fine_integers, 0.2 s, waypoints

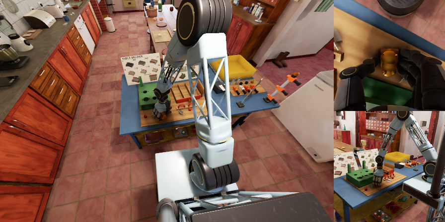R 545 153 45, -1 0 -100, -43 90 0, 54, tips 0 -40 176, 30 38 178, 0 38 178, -30 38 178. Base. Camera 12 194 860, 57 -8 -82, -14 -99 0
54511,15258,4469,6930,-30584,-18,5430,0,-3978,17585,3034,3782,17793,0,3782,17793,-3034,3782,17793,0,0,0

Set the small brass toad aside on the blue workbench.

54511,15260,4486,6934,-30586,-19,4480,0,-3534,17584,3034,3311,17793,0,3311,17793,-3034,3311,17793,-21,0,0
